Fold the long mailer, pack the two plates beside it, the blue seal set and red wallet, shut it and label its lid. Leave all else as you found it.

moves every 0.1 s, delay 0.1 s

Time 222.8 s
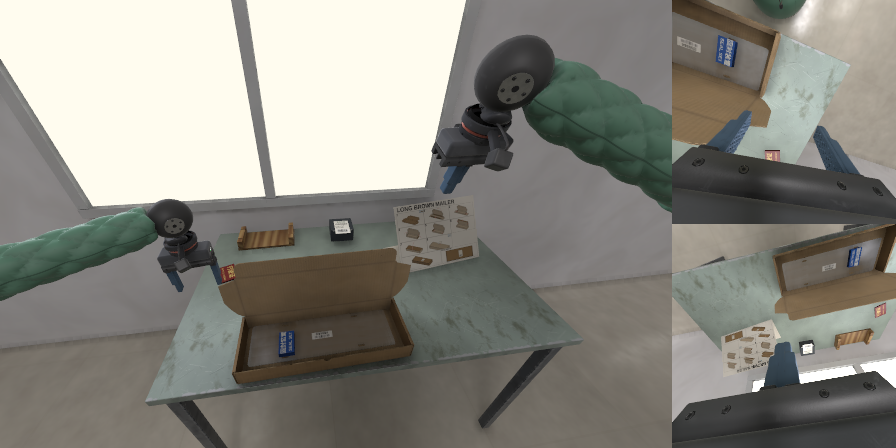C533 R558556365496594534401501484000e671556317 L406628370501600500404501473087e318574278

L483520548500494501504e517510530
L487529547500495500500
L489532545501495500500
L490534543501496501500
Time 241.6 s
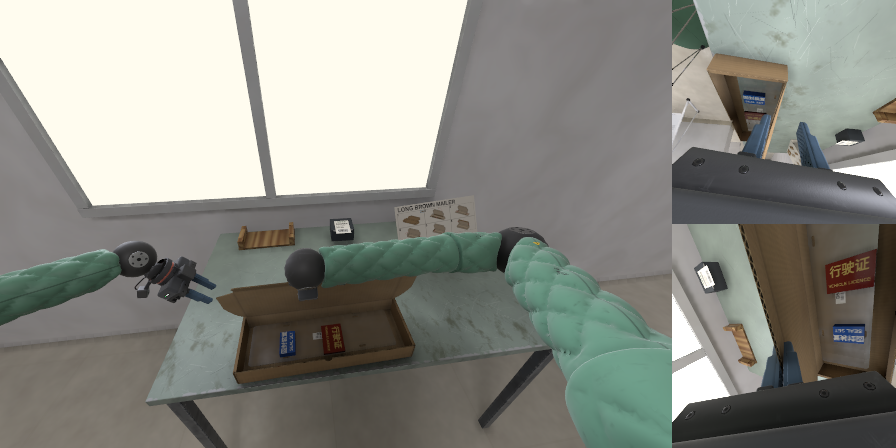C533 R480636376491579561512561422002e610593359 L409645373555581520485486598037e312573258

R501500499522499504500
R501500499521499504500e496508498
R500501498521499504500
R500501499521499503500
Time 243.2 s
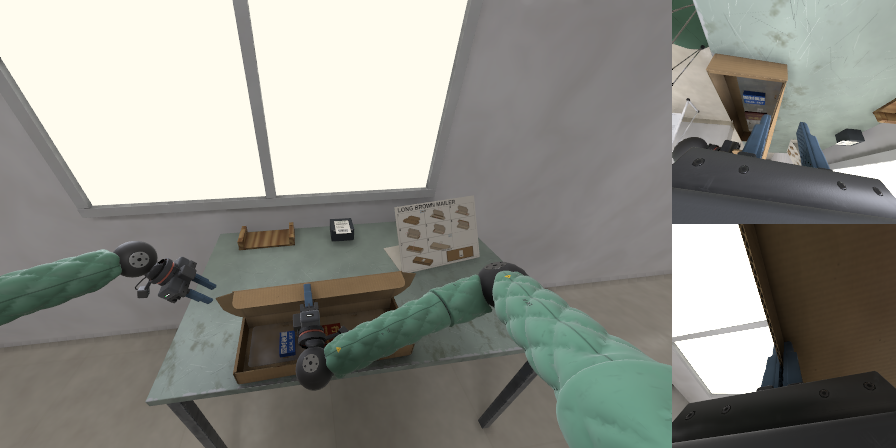C533 R480638376484477596496597522002e607616351 L409645373555581520485486598037e312573258

R502500499513501502500
R502499499506501501500
hold
hold
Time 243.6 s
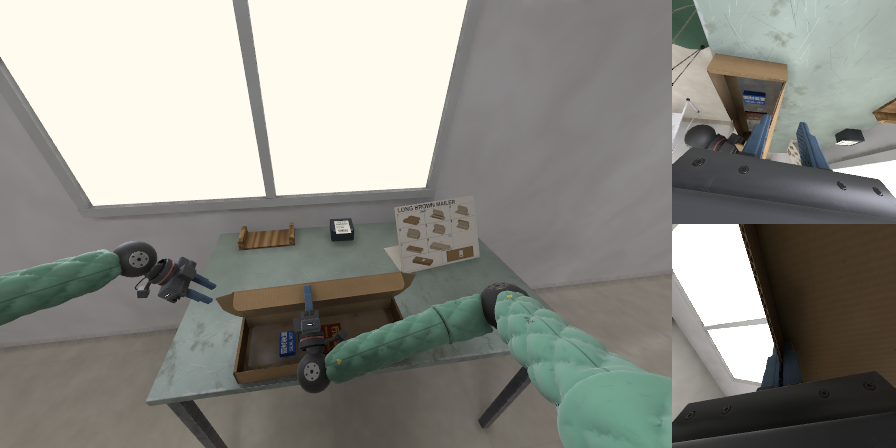C533 R480639376485461591494592539002e608626345 L409645373555581520485486598037e312573258

hold
hold
R502498500494501499500
R502497500486501498500
R502497499482501497500
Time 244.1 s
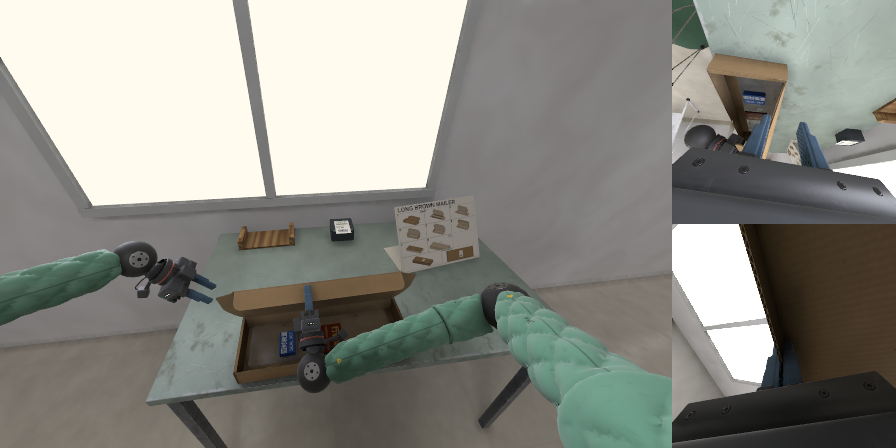C533 R480639376485464592495593536002e608625345 L409645373555581520485486598037e312573258

R502497498482501498500
R502497499481501497500e502497501
R501497499482501497500
R501497500482501497500
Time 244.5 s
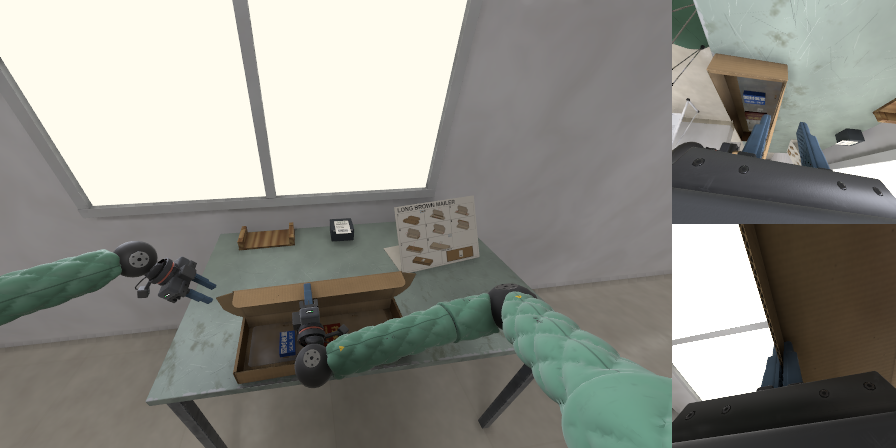C533 R480638376484492598499600508002e611625345 L409645373555581520485486598037e312573258

R501497500481501497500e499493505
R501497500481501497500
R501497500482501497532
R502495497483501497500
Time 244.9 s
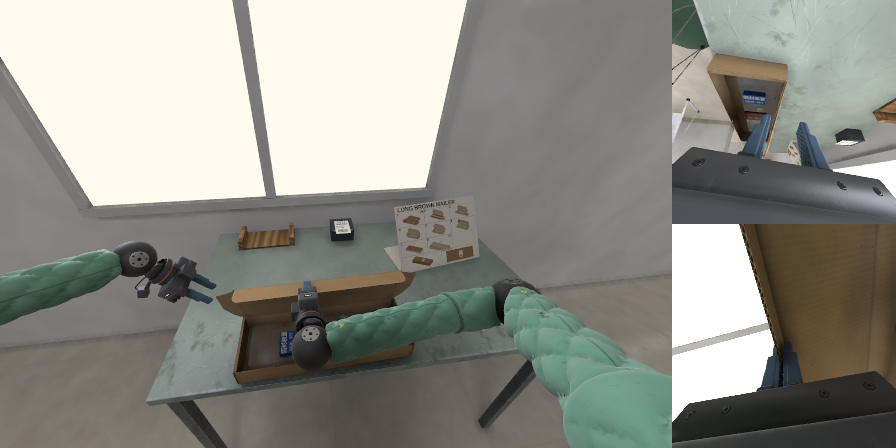C533 R480637377485520597503598481002e612622346 L409645373555581520485486598037e312573259

R503492492484501498534
R509487478489500499500e501495502
R517488468493500499500e509495499
R531499475492498501500
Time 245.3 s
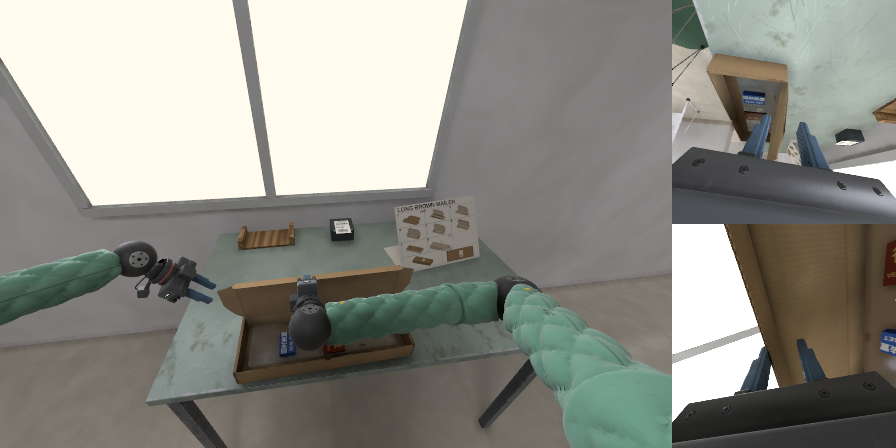C533 R481635373486541590506591459036e612620346 L409645373555581520485486598037e312573258

R541513491489496504500
R549521501486495505500
R551521504485495505500e568477465
R552518506486495505500e567470463
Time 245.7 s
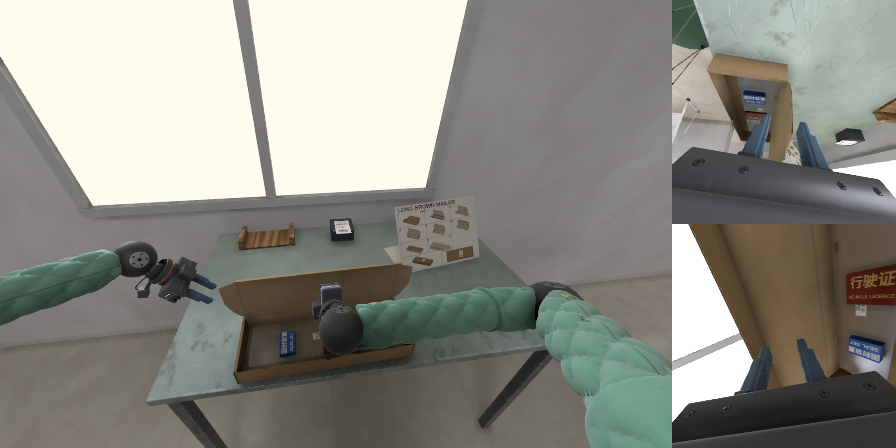C533 R496639367480554582505584446036e632617338 L410645373555581520485486598037e312573258

R550515505487495505500e562466462
R550512505487495505500
R551509506487495505500
R553507507488496505500
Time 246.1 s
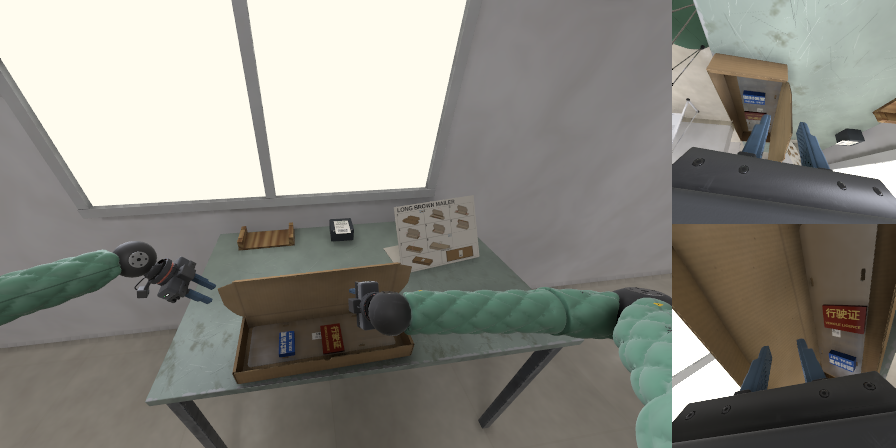C533 R516646370470567568504572431036e657603321 L409645373555581520485486598037e311573258

R553504508488496504500
R554502509487495504500
R552499510487495504500
R553497512487495505500
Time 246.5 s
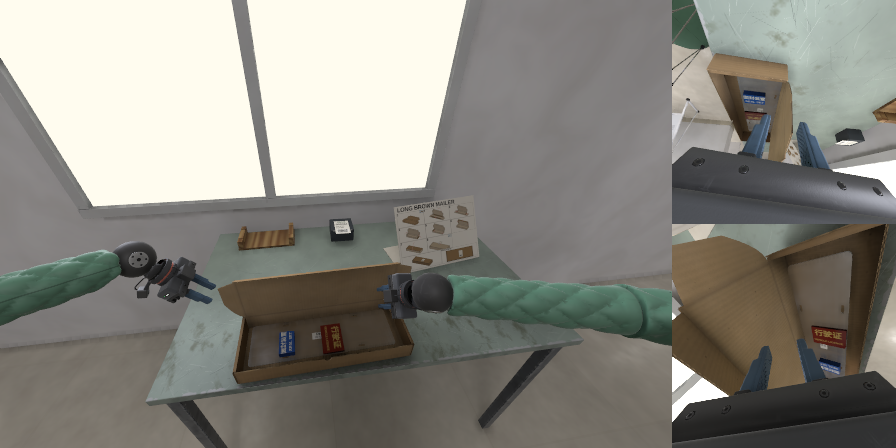C533 R537648373462576553505559420036e676587303 L408645374555581520485486598037e311573258

R549495513487495505500
R547492516486495505500
R545490520484495505500
R536491525484494506500
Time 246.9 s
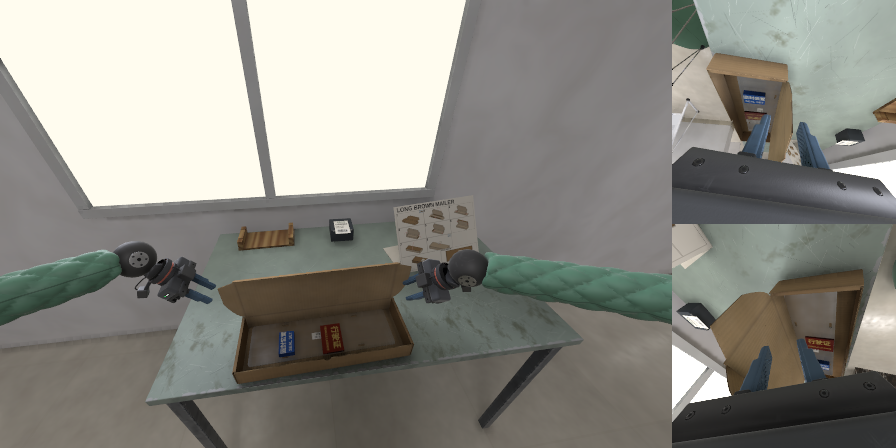C533 R558647380454581536507544410036e685574289 L408645374555581520485486598037e311574259

R527492530483493506500e492500519
R511497535483493506500
R500500537484494506500
R495502524490496504500
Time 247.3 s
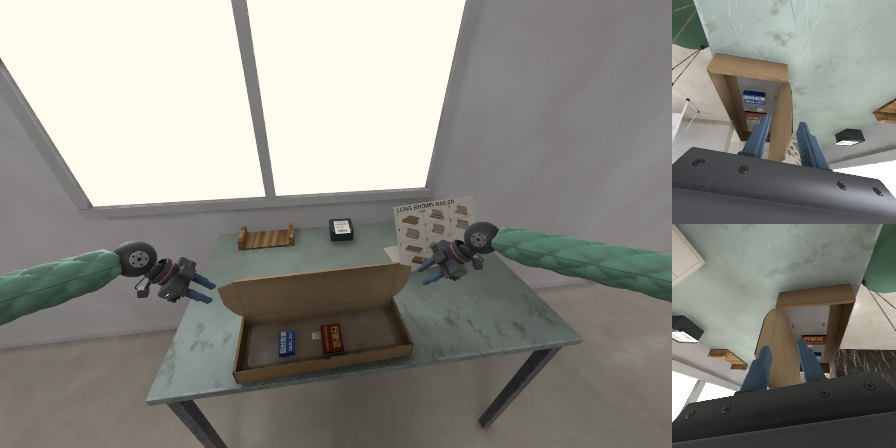C533 R570644392445582512513523403036e683572293 L408645374555581520485486598037e310574259

R498500507
R500497498
hold
hold
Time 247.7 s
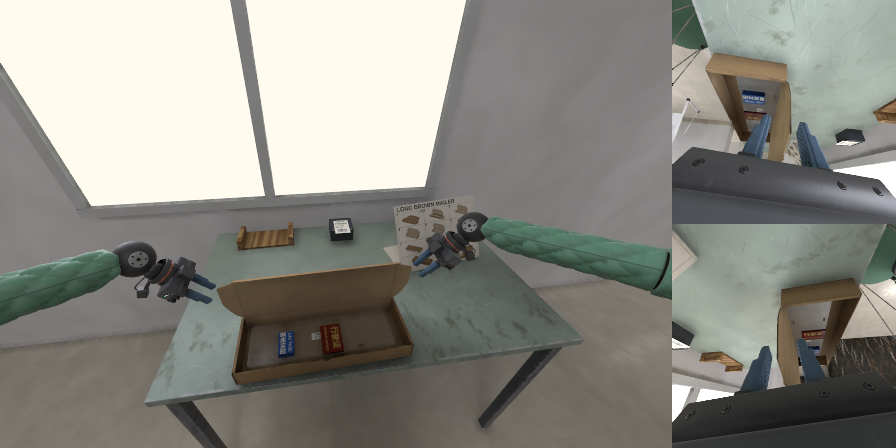C533 R569645398441581502516514402036e680575299 L409645373555581520485486598037e311573257

hold
R499501501
R498501501
hold
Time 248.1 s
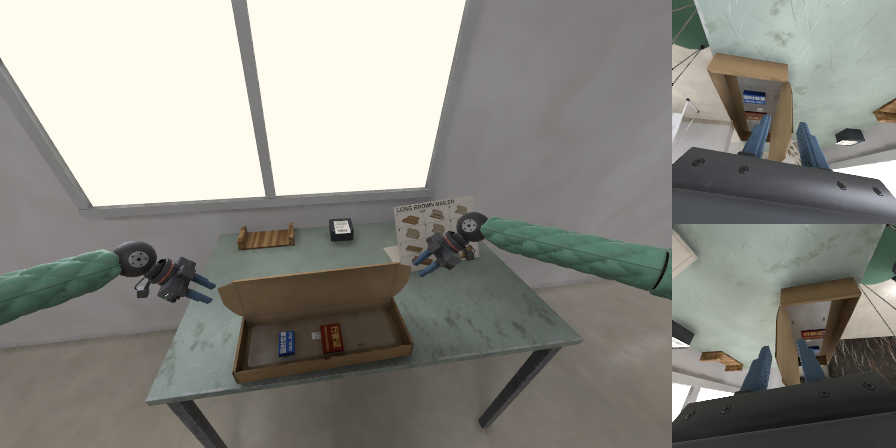C533 R569645399441581503515514402036e679576300 L408645374555581520485486598037e311573259

hold
hold
R493506504495500499500 L506507506495501500497
R485515509491500498492 L511516514491501499500
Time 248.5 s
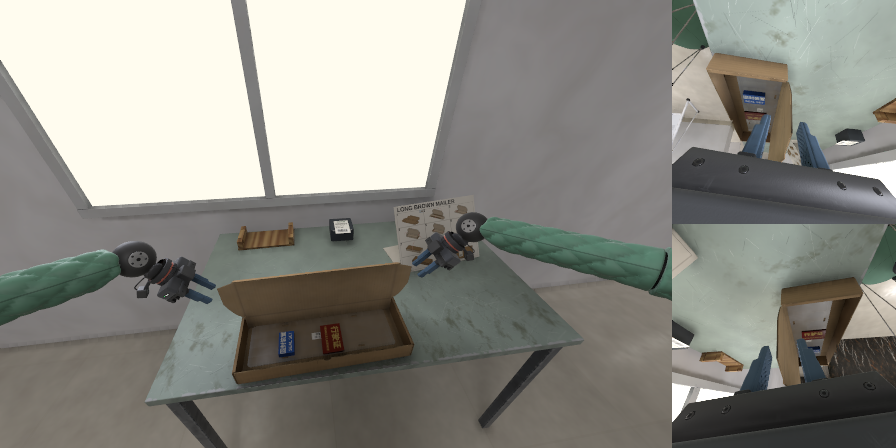C533 R568645398441581503515514402036e679576300 L409645373555581520485486598037e311573258

R481522509492500498500 L516523515493501499500
R482524504497500499486 L516524510498500500497e511510526
R483523497 L516523502500500500500
R485519494e489511513 L515519499500500500497
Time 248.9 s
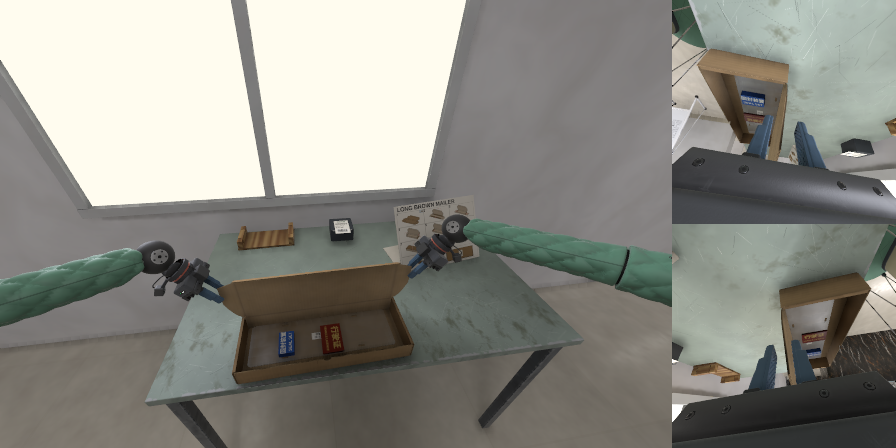C533 R562653401443582495516505401022e673581308 L414653378556582512486495599031e315578268

R491510495e491507511 L510511498
R496503498e492505510 L504503499501500500497
Re494503508
R499499500500500500478 L499500499500500500497
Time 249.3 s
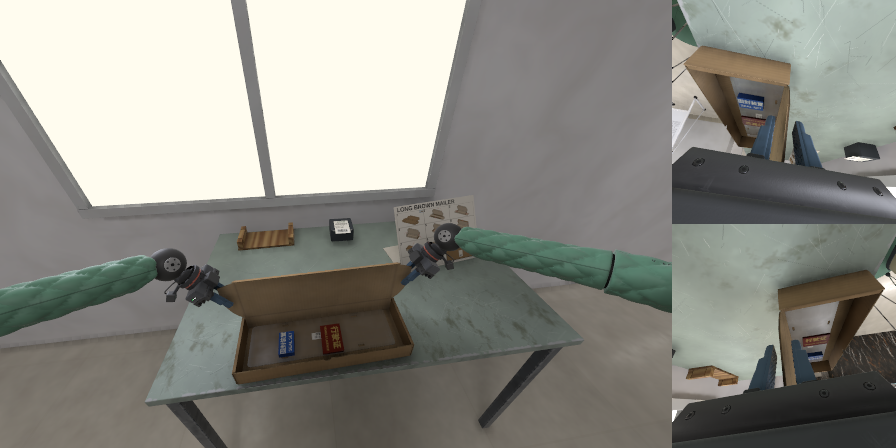C533 R558659401443582495516505401022e671583311 L418659379556582512486495599025e316580272

hold
L500499499500500500497
hold
L500498498500500500497
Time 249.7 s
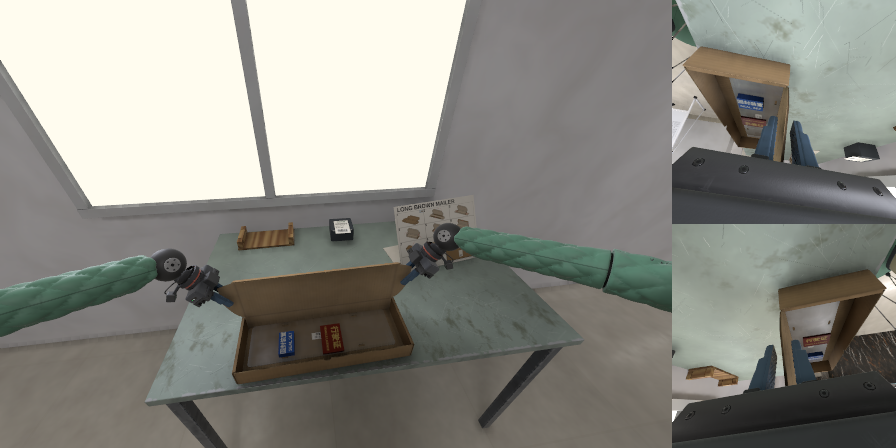C533 R558659401443582495516505401022e671583311 L418659379556582512486495599019e317580272

hold
L500498499500500500497
R500499499
L500499499500500500497
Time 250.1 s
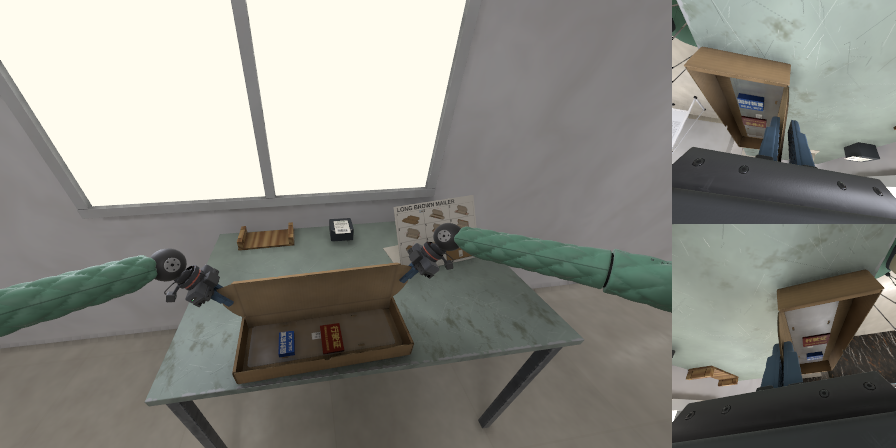C533 R558659401443582495516505401003e671583311 L418659379556582512486495599013e317580272

hold
L500499499500500500497
hold
L500498499501500500497
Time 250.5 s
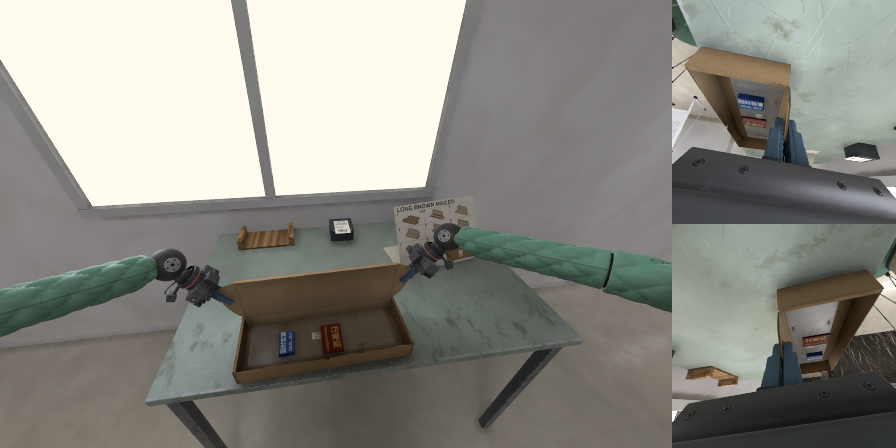C533 R558659401443582495516505401002e671583311 L418659379556582512486495599005e317580272

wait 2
L500498499500500500500
hold
L500498499500500500508
hold
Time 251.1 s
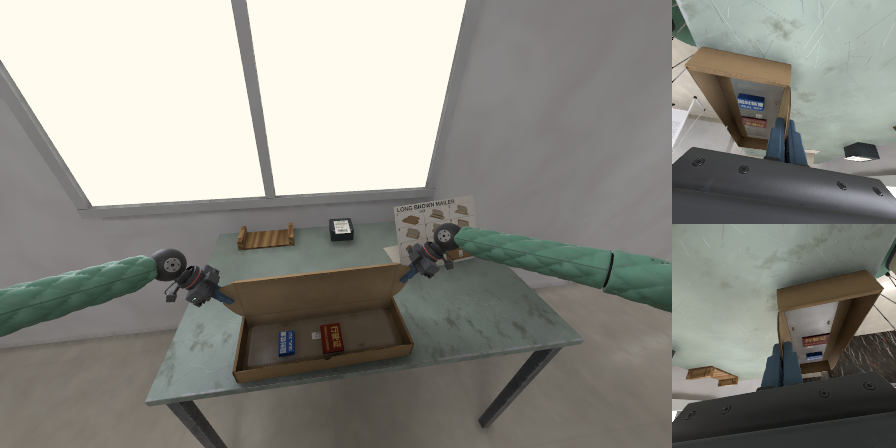C533 R558659401443582495516505401002e671583311 L418659379556582512486495599002e317580272

hold
hold
hold
R499499497501507501500 L500499497501492500500
R499500494503515502500 L501499494503485499500
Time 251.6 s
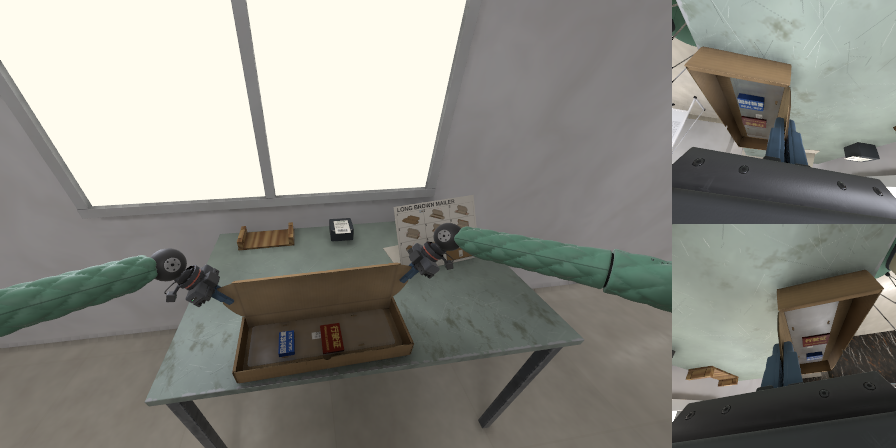C533 R558659401443582496515505401002e671583311 L418659379556582512485495599003e317580272

R500500492504519502500 L502500492504482499500
R500500491503519502500 L503500492503481499500
R499500493502519502500 L502500493503481498500
R499500493502519502500 L502500494502481498500
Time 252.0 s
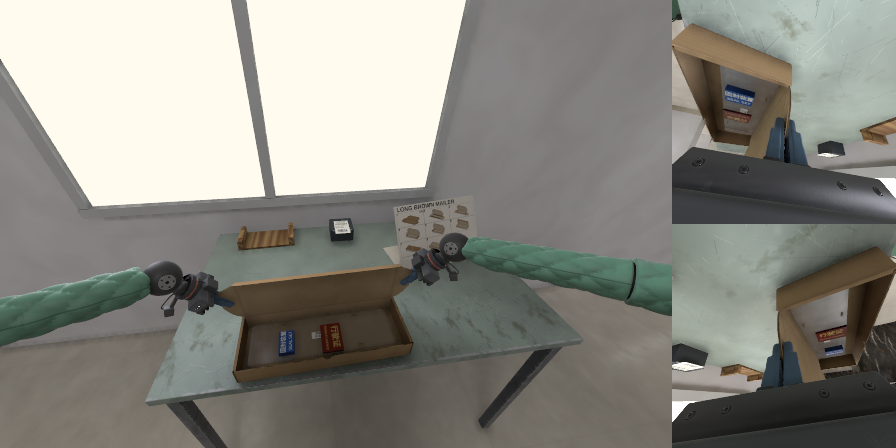C533 R558659399442580514489510401002e676581305 L419659377551580531460491591003e314579266

R499500493502519503500 L502500494503481498500
R499500493502518503500 L503500493503481498500e500504497
R498501493502519503500 L504500493503481498500
R498501493502519503500 L504500493503481497500
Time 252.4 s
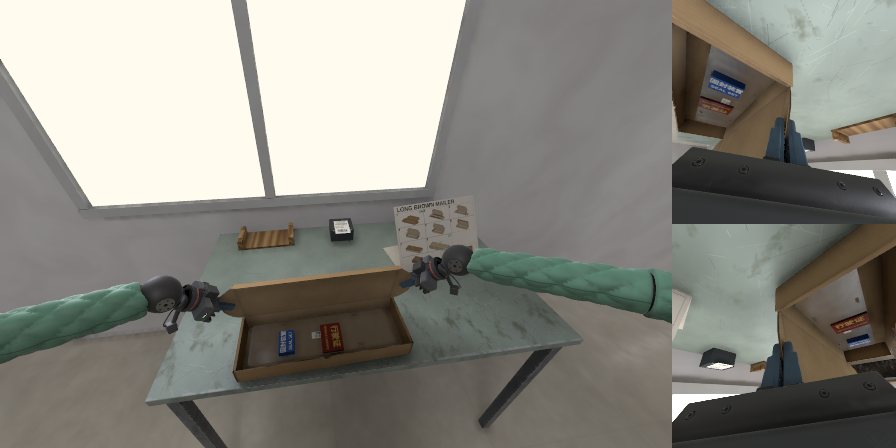C533 R558660396445577532463512408002e679580299 L420660375543577547437488577003e313580261

R498501492502518503500 L504501494503481497500
R498501492502518503500e499509498 L504501494503482497500
R498501493502518503500e498510500 L504501494503482497500
R497501494502518504500 L504501494503482497500
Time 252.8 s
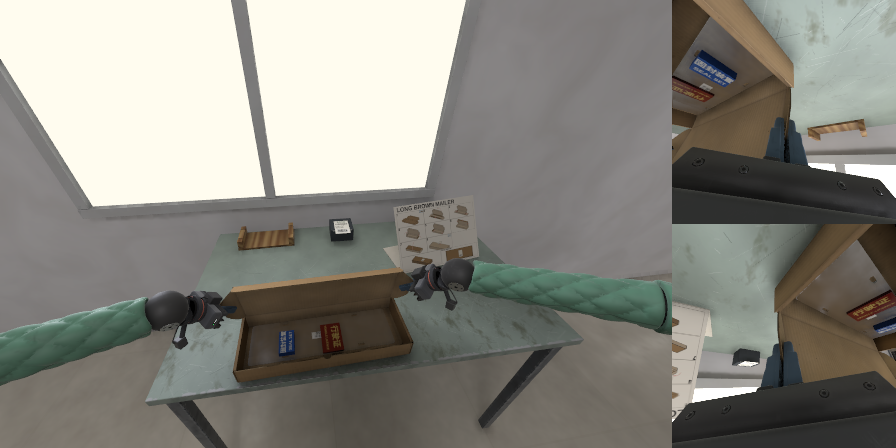C533 R557660394452573549439512422002e680582296 L421660373531573561419487557003e313586258

R497501494502518504500 L504501495503481497500
R496501494502518504500 L504501496503481496500
R497501494502518504500 L504501496503481496500
R497501494502518504500 L504501496503482496500
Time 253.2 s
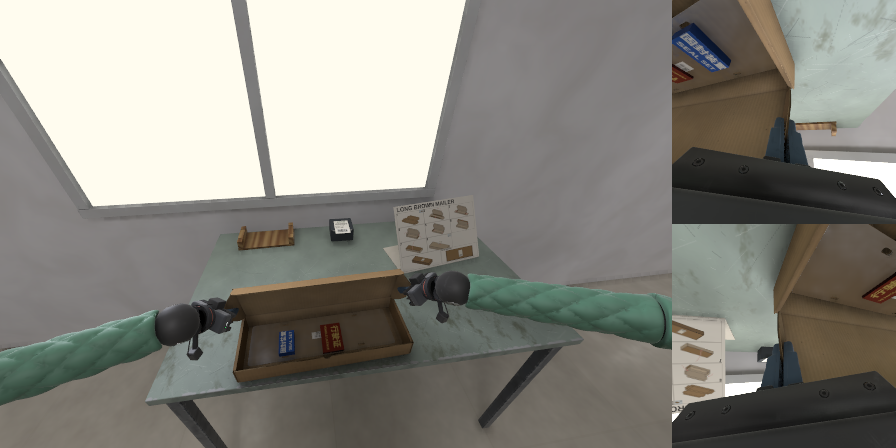C533 R556661392463569562420510441002e680587294 L423660371517569570406490533003e315594258

R496501495502518505500 L504501496504482496500e511522510
R496501496502518505500 L504501496504482496500
R496500496502518505500 L505500496504481495500
R496500496502518505500 L504501497504482495500
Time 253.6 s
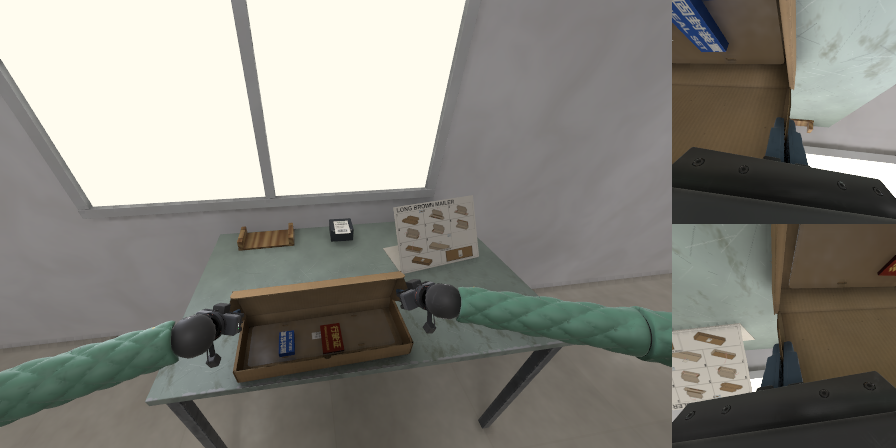C533 R554661391475565572407506463002e677595295 L424661370501565576400494507003e318604261

R496501496502518506500 L504501497504482495500
R496501496503518506500e486524509 L504501497504483495500
R497502495505515505500 L504502496506485496500
R498504493508511505500 L504504494509488497500e513521505
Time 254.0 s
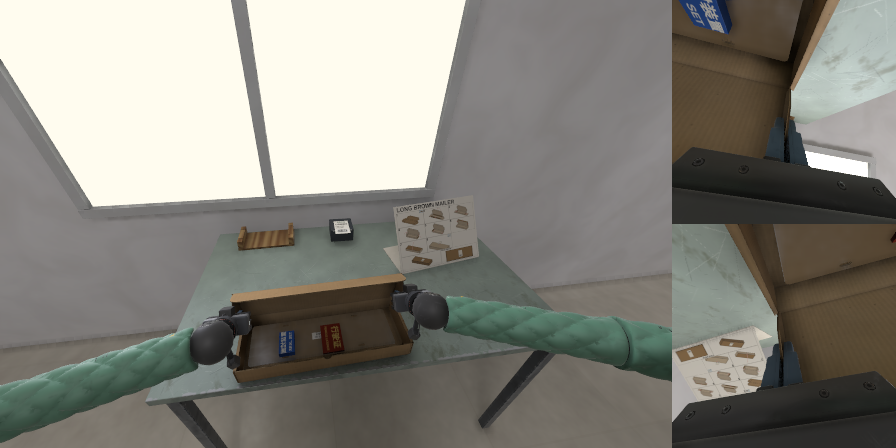C533 R553662389490561579401499488002e673604297 L426662369486561578402501481003e324614264

R501506490513506504500 L502507490513494500500
R502508488516501502500 L502508488516499502500
R503510488518498501500 L501510487517502504500
R503511489518497500500 L500511488518503505500
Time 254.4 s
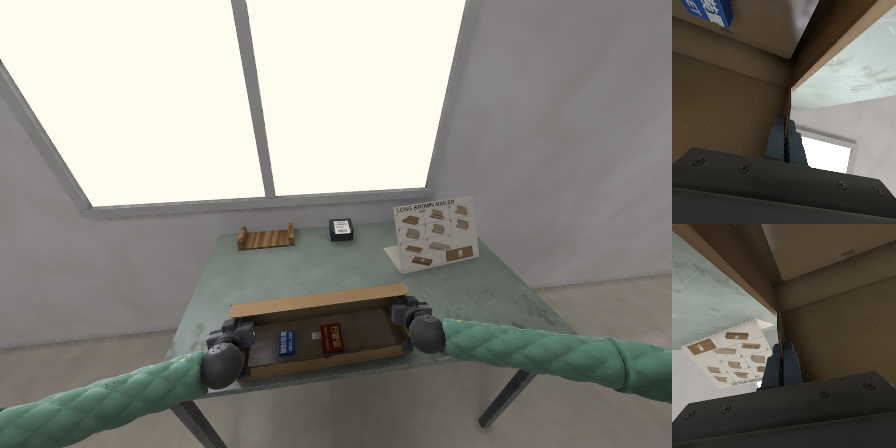C533 R553665386492544590400495493002e672612293 L427665366480544587403505475003e327622262

R502512490518498500500e498516488 L500512489518503506500e502513487
R502513490518499501500e496518490 L500513489518503506500e505514490
R502513491518500502500e493520491 L500513491518501504500e507516492
R502512492517500502500 L501513491518500503500
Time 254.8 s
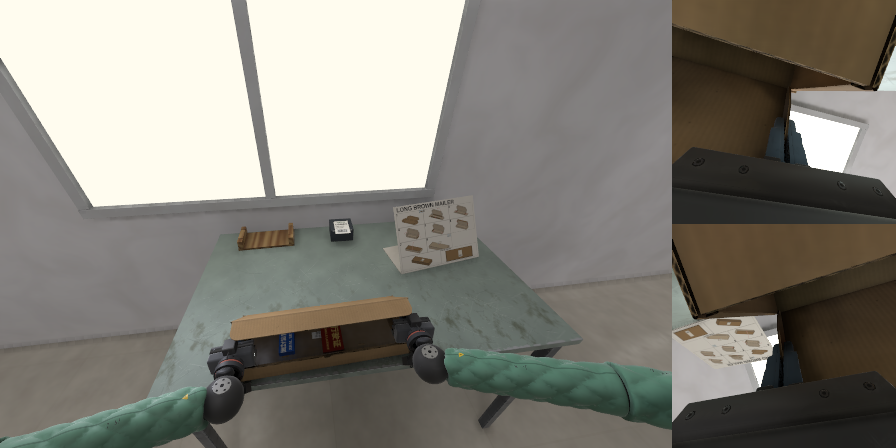C533 R554670382488518598401496488002e672617287 L428669362481519596402504480003e328627256

R501508494510500501500 L500509494511500502500
L500504496
hold
R500499498499501500500
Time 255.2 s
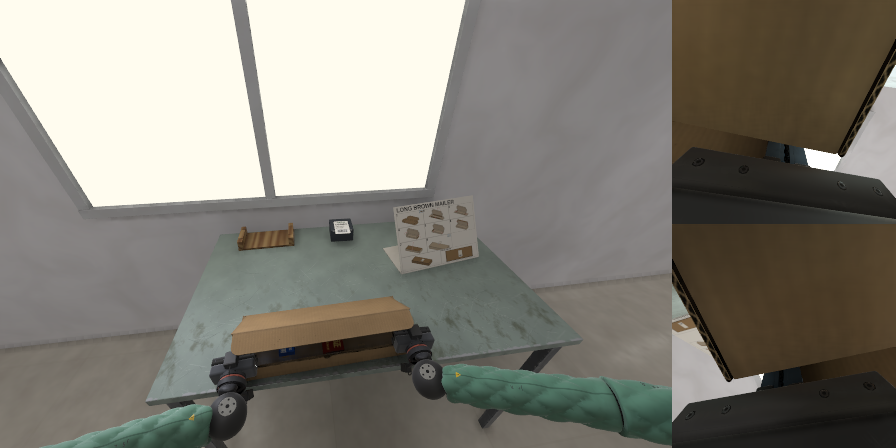C533 R554673381487505599401496487002e670623284 L428673361481505598402504481003e331632253

hold
hold
R500499499499500500510
R500499499499500500508
hold
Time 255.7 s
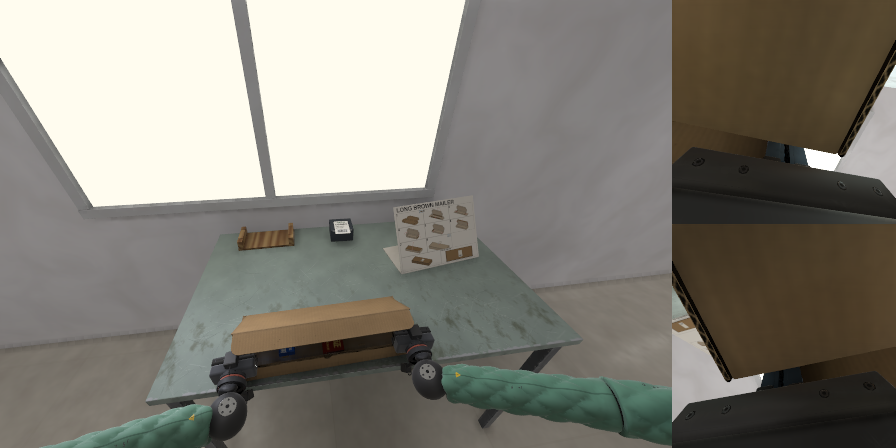C533 R554673381487505599401496487002e670623284 L428672361481505598402504481003e331632253

hold
R499499498500500500511
hold
hold
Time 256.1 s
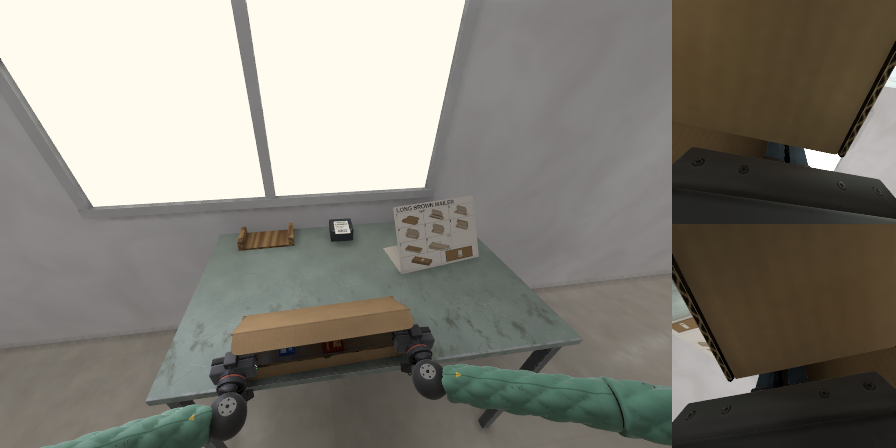C533 R554673381487505599401496487011e670623284 L428672361481505598402504481003e330632253

hold
R500498495
R503497477
R506496456
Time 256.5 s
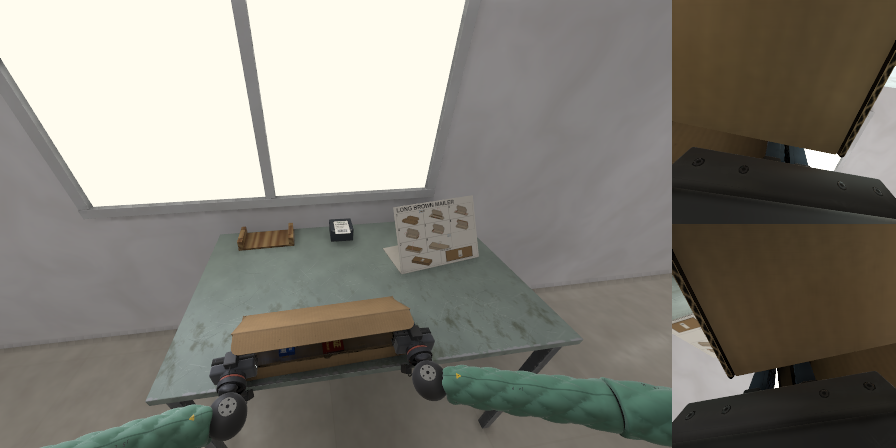C533 R554673379487505599401496487022e670623284 L428672361481505598402504481003e331632253

R508496444499500499500e514488481
R507495445498498497500e514484484
R508494453496494493500e519473486
R510493460493490490500
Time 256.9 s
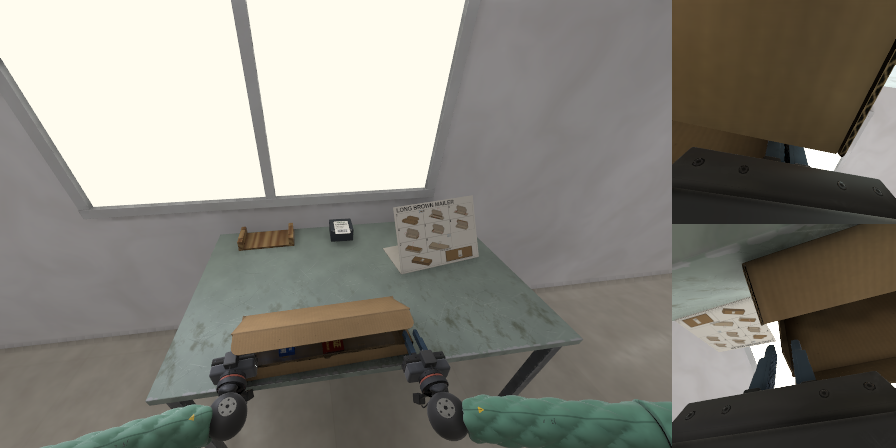C533 R557672358485508599401498485022e676617276 L428672361481505598402504481003e330631254

R513489472492488488500
R515485483491488487500
R516481495491488487500
R516478504491488488503
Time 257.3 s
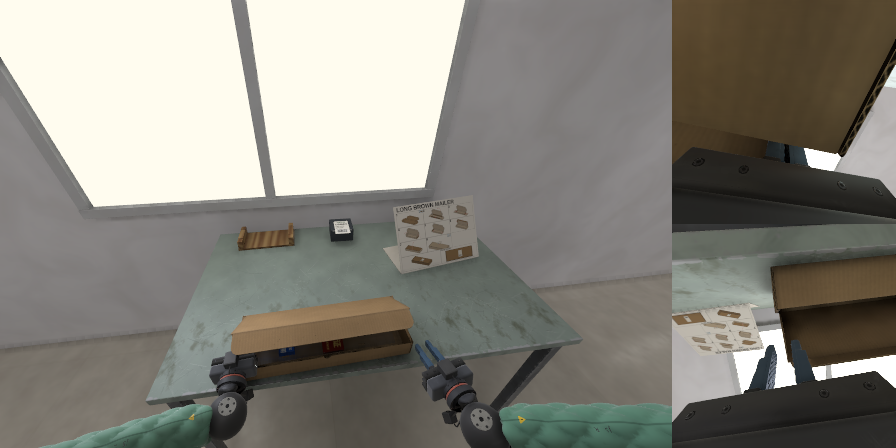C533 R563667348473523593406512469022e685599271 L428672361481505598402504481003e330632254

R515476511491488488500
R512474516491488487508
R508472520491488487500
R505471523491488488504
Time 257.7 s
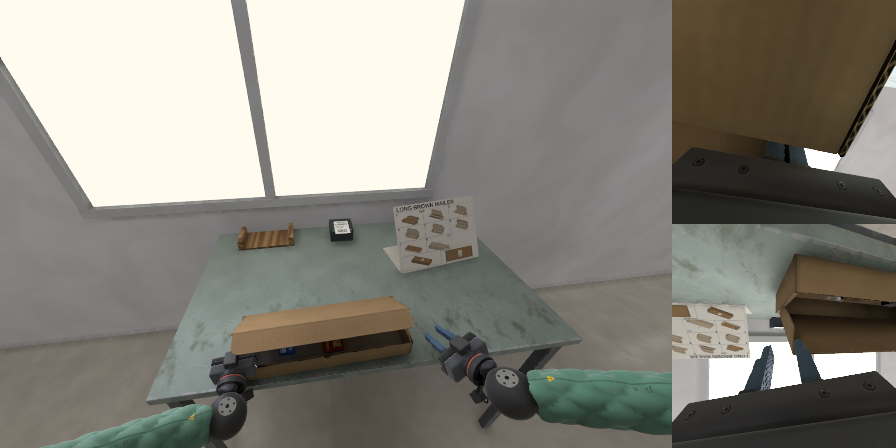C533 R569658353463541583416523451030e691576268 L428672361481505598402504481003e330632254

R501472522492489489500
R498473521492490490500
R493475519493490491505
R490476518493491491500
